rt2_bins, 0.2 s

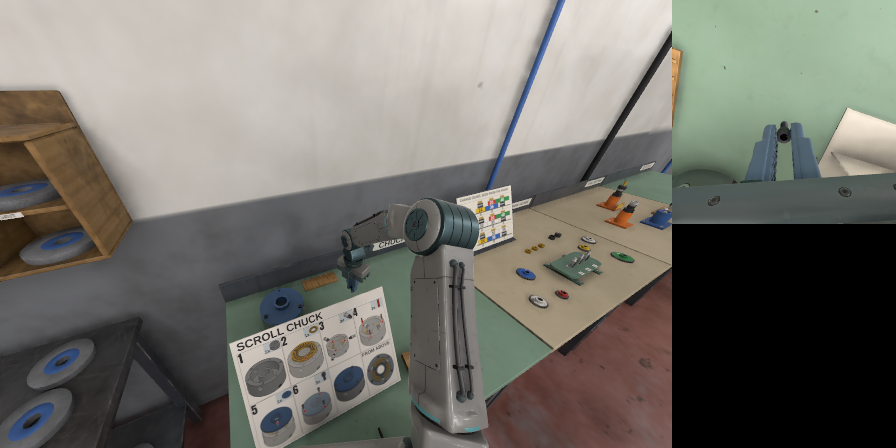R 594 40 129, 0 0 -100, -71 -70 0, 12. Base. Camera 13 143 773, 85 -6 -53, -7 -100 0

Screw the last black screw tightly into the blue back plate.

0 135 169 131 129 128 178 255 128 128 128
